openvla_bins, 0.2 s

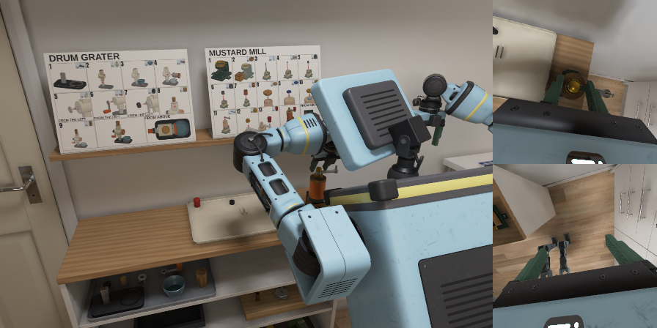R 631 -73 1145, 1 92 40, 97 -11 23, 110. L 268 12 1174, -12 59 80, 97 -11 23, 42. Base. Camera 674, -1 -92 -40

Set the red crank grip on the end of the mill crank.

128 128 128 128 128 128 255 129 124 121 128 128 128 96 128 128 128
